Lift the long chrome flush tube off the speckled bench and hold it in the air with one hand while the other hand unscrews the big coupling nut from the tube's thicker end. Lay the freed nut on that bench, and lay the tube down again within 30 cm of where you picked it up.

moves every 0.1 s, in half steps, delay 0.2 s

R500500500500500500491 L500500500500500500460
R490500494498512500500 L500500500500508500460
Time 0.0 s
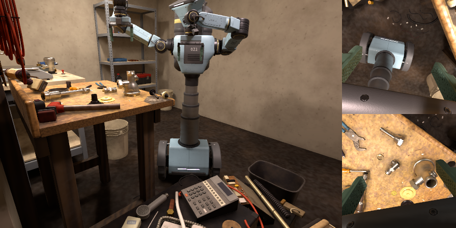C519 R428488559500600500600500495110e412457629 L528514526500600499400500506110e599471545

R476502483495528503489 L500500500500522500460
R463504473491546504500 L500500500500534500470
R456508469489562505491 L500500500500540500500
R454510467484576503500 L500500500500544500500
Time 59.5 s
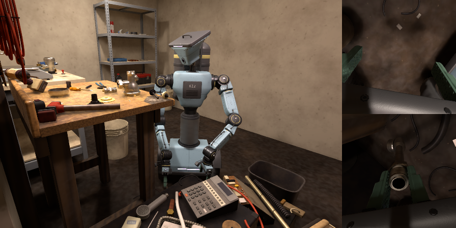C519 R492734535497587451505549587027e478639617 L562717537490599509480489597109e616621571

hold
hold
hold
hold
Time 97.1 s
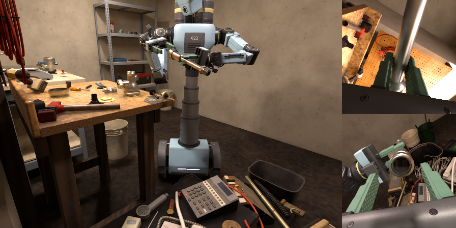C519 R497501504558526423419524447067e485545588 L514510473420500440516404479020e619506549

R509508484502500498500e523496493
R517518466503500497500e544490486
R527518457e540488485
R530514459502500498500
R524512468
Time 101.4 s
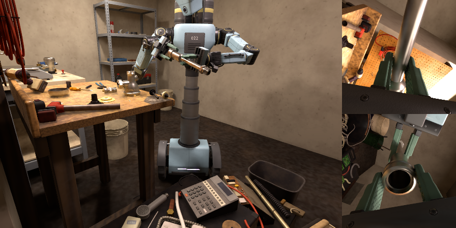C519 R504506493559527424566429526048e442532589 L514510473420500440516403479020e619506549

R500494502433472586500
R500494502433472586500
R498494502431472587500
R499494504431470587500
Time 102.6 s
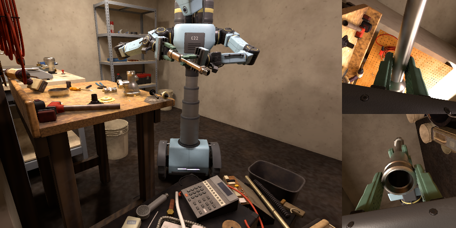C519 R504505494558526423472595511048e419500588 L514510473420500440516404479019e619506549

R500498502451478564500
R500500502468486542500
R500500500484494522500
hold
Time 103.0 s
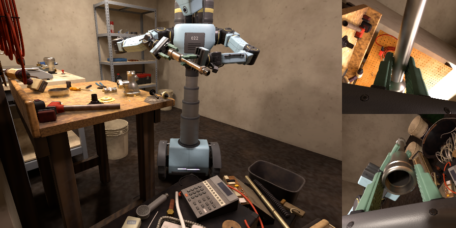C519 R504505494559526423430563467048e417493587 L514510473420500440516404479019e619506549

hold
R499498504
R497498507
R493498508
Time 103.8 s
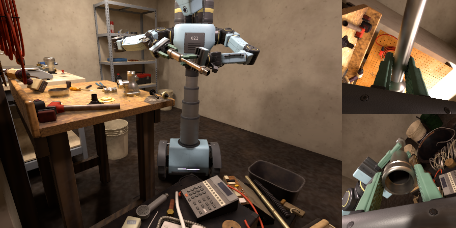C519 R503505495558526423427557464048e416492588 L514510473420500440516403479019e619506549

R490494512
R492494512
R494496510
hold
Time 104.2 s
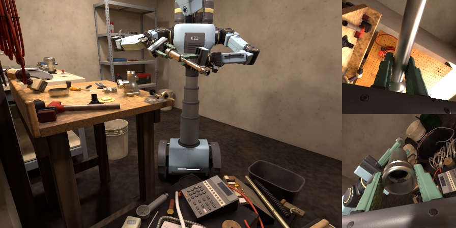C519 R500504498558526423426557464048e414491592 L514510473420500440516404479019e619506549

R498498502
hold
hold
R485504505512500508500
R467508507528502514500
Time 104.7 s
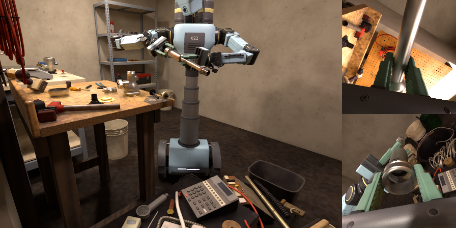C519 R500503499558526423426557464048e413490592 L514510473420500440516404479019e619506549

R445518502542504522500e494444499
R431530493551506528500e503460487
R418544479560508532500e515466466
R408554471565510537500
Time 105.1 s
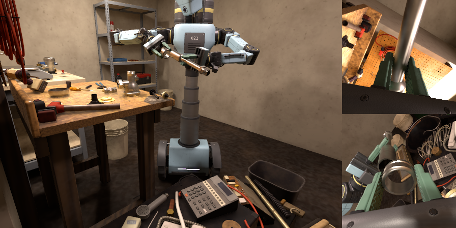C519 R491506500552550431419554479048e412480592 L514510473420500440516404479019e619506549

R405564468566510539500
R406568465562512540500
R413572466555512537500
R419576467550512534500
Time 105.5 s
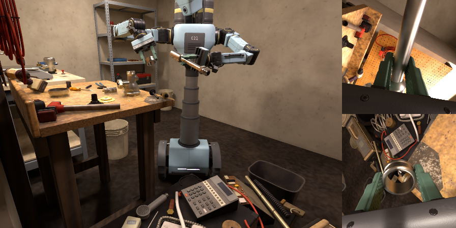C519 R473517494533584457407538503048e418476582 L514510473420500440516404479019e619506549

R435578473539510530500
R450578478530508526500
R466572485518506518500
R477564491508504510500
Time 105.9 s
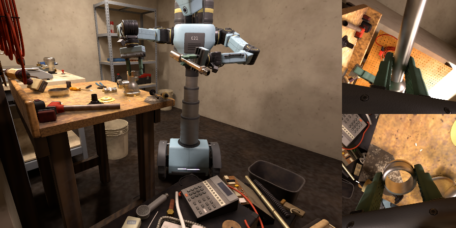C519 R455534487506600493402507520048e439478562 L514510473420500440516404479019e619506549

R489552494
R495538497e511512494
R498522498500500500500
R500506500
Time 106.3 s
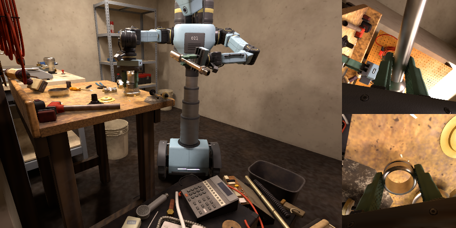C519 R451547485500600500402500522048e445482559 L514510473420500440516404479019e619506549

hold
hold
R498516500500500500507
R498534500
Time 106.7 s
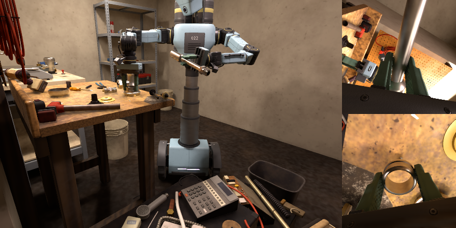C519 R451549485500600500402500522048e445483558 L514510473420500440516404479019e619506549

R498544502
R498542502
R498536502500500500507
R498526500
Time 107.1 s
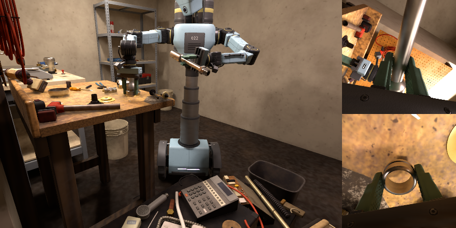C519 R451555485500600500402500522048e447486558 L514510473420500440516404479019e619506549

R500514500
R500506500
R500502500
R500504500500500500516
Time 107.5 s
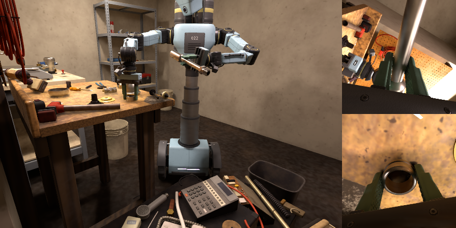C519 R450561485500600500402500522048e448489558 L514510473420500440516404479019e619506549

R500502500
R500496500
hold
hold
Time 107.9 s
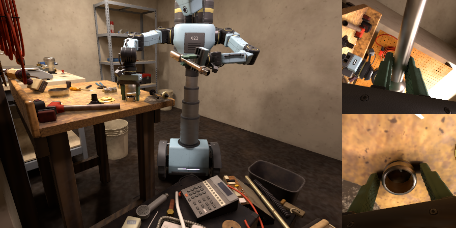C519 R451561485500600500402500522064e449490558 L514510473420500440516404479019e619506549

hold
R500488500 L494496511508498507500e505484495
R500472502 L491494523518496515500
R501458504 L486492532527496521500
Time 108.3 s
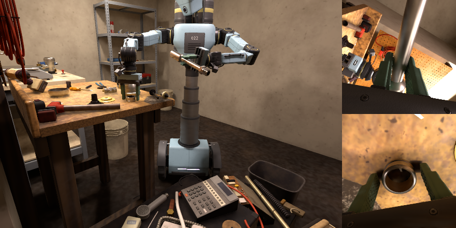C519 R451561485500600500402500522064e448489558 L514510473420500440516404478019e620505549

R501450506 L485492534537494527500e503488497
R502438510 L483492534545492535500e500494498
R503428516500502498500 L483490536548490543500e495512503
R507420523499516494500 L483492536551490544500e492530510
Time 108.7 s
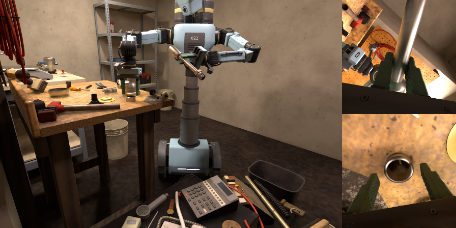C519 R451552486500600500402500522064e445485559 L512509479422500437531413461019e621503548

R513414530501530487497 L485492534551492546500e487540513
R516414537504544479500e458460532 L486492532552492548500
R520416543505554474500 L486492532550490548500e481544516
R523422548508562472500 L486492532548490549500e477538515
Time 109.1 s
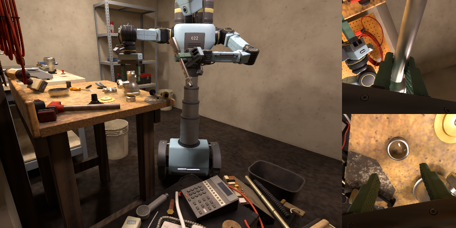C519 R453533491506600500407506537061e434475566 L508507487427500431561455435019e618510551

R526426552514566468497 L485492532548490551500e475536516
R526434552517568467500 L486492532548490551500e470544523
R527440549521568467497 L486492532546490551500e464554531
R527448549525566466500 L486492532545490554500e457560538
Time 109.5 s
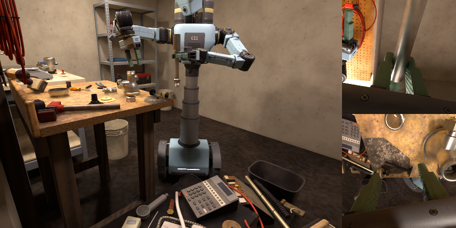C519 R457518500524597499432518571058e426471573 L505506493432500427573501432019e614516553

R529454549530564467500 L486492532545490554500
R528458545534562468500 L486492532542490552500
R528464543536558468497 L487492534540490551500
R527472541534552470500 L487492534535492546500
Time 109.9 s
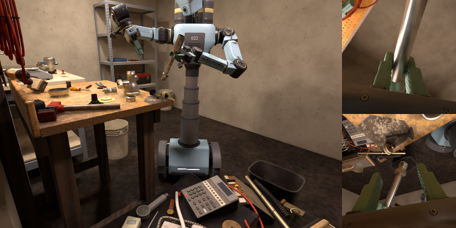C519 R464505513549587498485510598055e417470585 L502504501438500421565557449019e602532564

R527478537533546472500 L486492532529494541500
R527484529532540477500 L488494527524494536500e456526542
R526490525530534479500 L487494525519494531500
R523496520527528482500 L491494523515496523500
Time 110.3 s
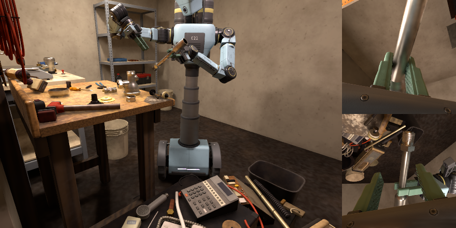C519 R469499520564577498519487597052e413471591 L499503507442500418545583468019e594539572

R520500516523522483497 L492496518512498516500
R521504510516514488500 L496496511
R518508506507506494500
R511506504502502498500 L500500500500500502500
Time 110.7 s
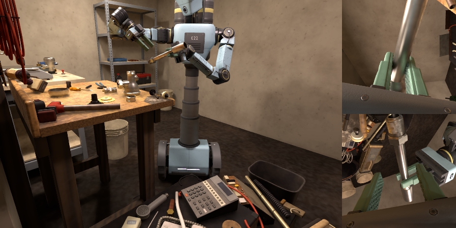C519 R474498525573568498536464586051e411473596 L497502512445500416530593481019e587543580

hold
R500500500500500500500
hold
hold
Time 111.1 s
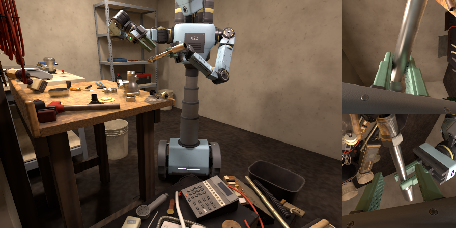C519 R476499526575566497538461584049e410474596 L497502513445500416528594481019e586543580

hold
hold
R512512499e502498498
R526524496e504498491
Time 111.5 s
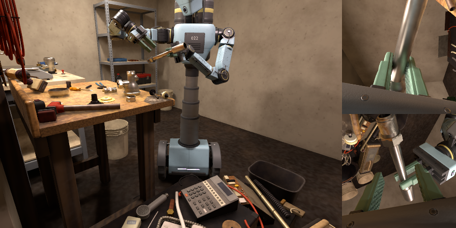C519 R476499526575566498537460584049e410474596 L497502512445500416528594481019e586543580

R536532498 L500498500
R539536500502502500500
R536532498
R533528499
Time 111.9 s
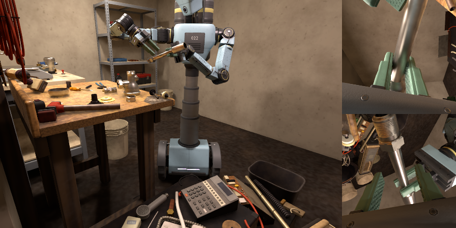C519 R482505525575566498538460584049e411474595 L497502512445500416528594481019e586543580

R524520499
R516514500
R508508500
hold
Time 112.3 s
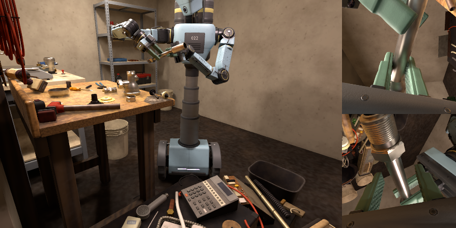C519 R488510525575566498538460583049e412476592 L497502512445500416528594481019e586543580

hold
R500500500500500500460
R500500500500500500460
R500500500500500500460
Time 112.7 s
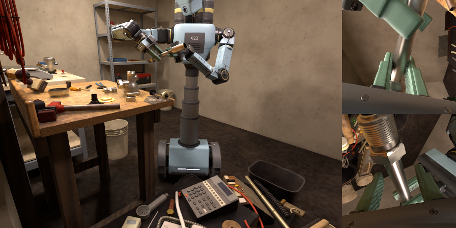C519 R489511525575566498538460583048e412476591 L497502512445500416528594481019e586543580

R500500500500500500467
hold
hold
hold
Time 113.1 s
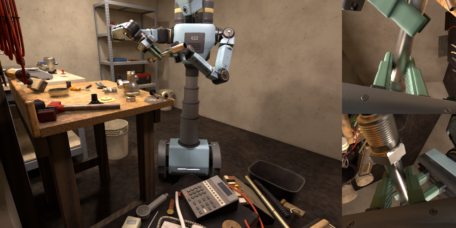C519 R489511525575566498538460583020e412476591 L497502512445500416528594481019e586543580

hold
R500500500500500500510
R500500500500500500508
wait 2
R498498500
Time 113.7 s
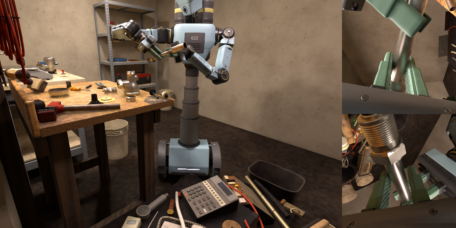C519 R489511525575566498538460583028e413476591 L497502512445500416528594481019e586543580

R494494501
R494494501500500500472
hold
hold
hold
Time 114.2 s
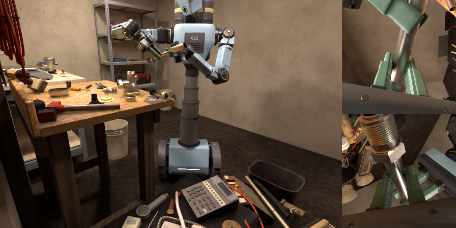C519 R488510525575566498538460583020e412476592 L497502512445500416528594481019e586543580

hold
hold
L500500500500500500540
hold
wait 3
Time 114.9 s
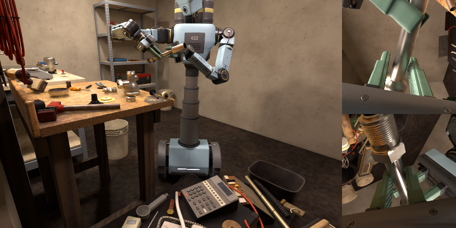C519 R488510525575566498538460583020e412476592 L497502512445500416528594481043e586543580

hold
L506500509
L516500525
L528500543
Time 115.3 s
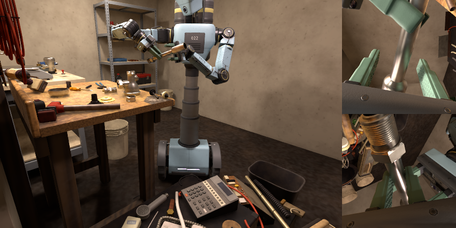C519 R488510525575566498538460583020e412476592 L497502513445500416528594481059e587543581

L537500557e532522526
R489496498500502502500 L542500558
R472494494501506504500 L538500551
R451490490502512508500 L537500545
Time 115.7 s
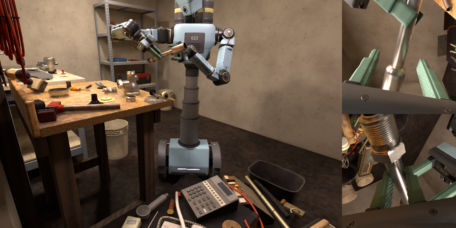C519 R488510525575566498538460583020e412476592 L503502523445500416528594481059e593548586

R431490486505516513500 L541500546
R410490481508524519500e490480521 L543498548e536514525
R393492479509532523500 L540500542
R378498476510540526500 L532500534
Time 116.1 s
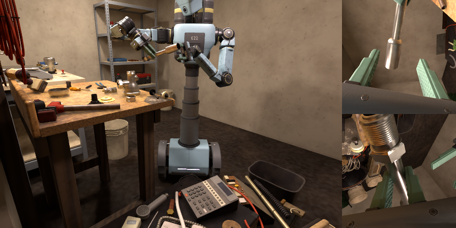C519 R476508522569573493550461577020e410473596 L512502533445500416528594481059e599551592

R371506473509546531500 L524500525
R369512472507550531500 L516500517
R371518473504552530500 L508500507
R371528473500554529500e494496520
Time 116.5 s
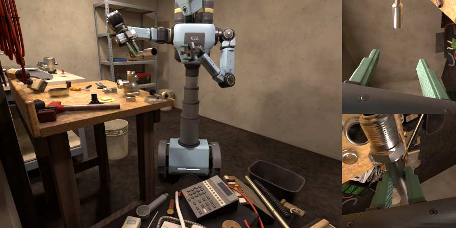C519 R449509517547586480578470554020e409471600 L519502540445500416528594481059e604553597

R374536475496552528500e495498513
R376544476495550524500e496504511 L500500500
R382554477495546522500
R393564479492536518500
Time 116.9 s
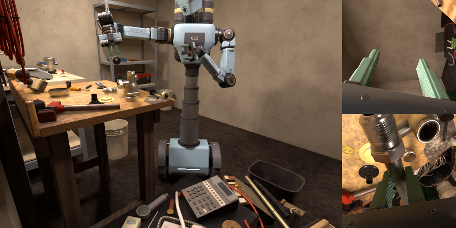C519 R422516511518593468597488519020e408471603 L519502541445500416528594481059e604553597

R408572481493526514500
R423576486495516507500
R442576488
R457570491
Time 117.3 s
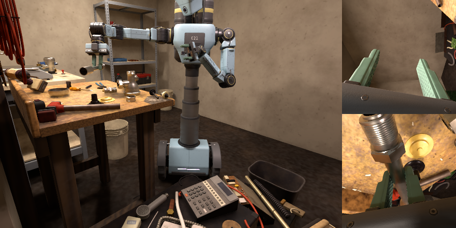C519 R402528507500593462600499495020e408474602 L519502541445500416528594481059e604553597

R470560492
R480548494
R487538497
R494524499
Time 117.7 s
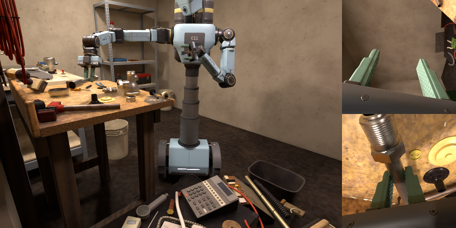C519 R391545505498592462600499493020e410480596 L519502541445500416528594481059e604553597

hold
hold
R500498500
hold
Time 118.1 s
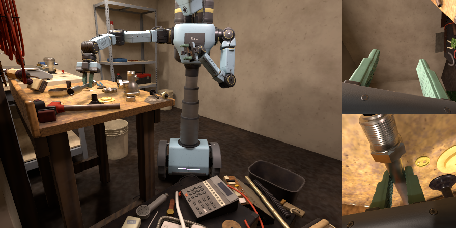C519 R389549505498592461600500493020e411481595 L519502541445500416528594481059e604553597

R500498500
R498508500
R496526499e505504493
R493540497e507512484
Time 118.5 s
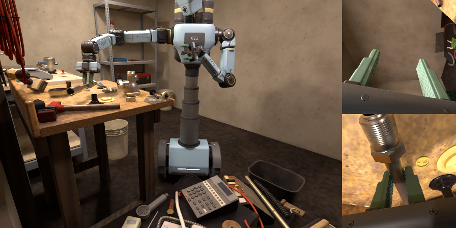C519 R389550505498592461600500493020e411482595 L519502541445500416528594481059e604553597

R491546496498500502500e509518484
R491542498
R493530497
R496518499
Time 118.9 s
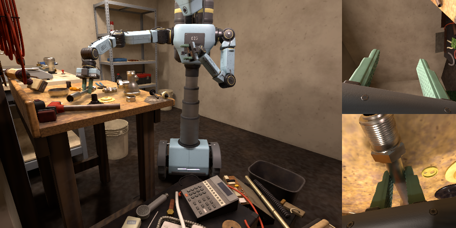C519 R387558504497592461600500493020e412484593 L519502541445500416528594481059e604553596

hold
hold
hold
R498506500502500500516
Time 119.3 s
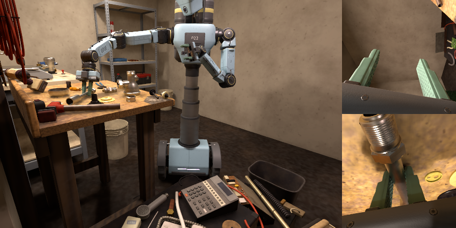C519 R387561504497592461600500492020e414486591 L519502541445500416528594481059e604553597

R498500502
R501486504
R504466507
R508450517
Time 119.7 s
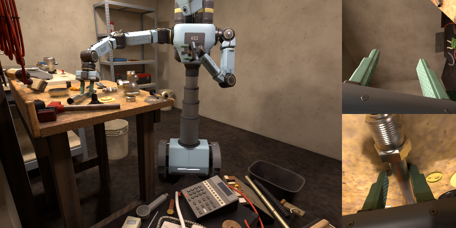C519 R387560504497592461600500493036e413485591 L519502541445500416528594481059e604553597

R510440526
R516436533
R518436537
R518440537
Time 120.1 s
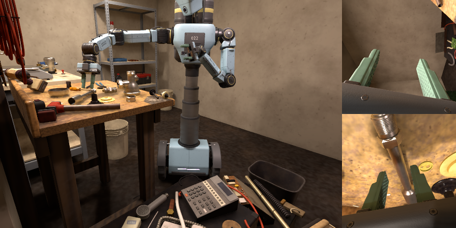C519 R388549508497592461600500492036e410481598 L519502541445500416528594481059e604553597

R518448533
R514458526
R510466518
R504482509
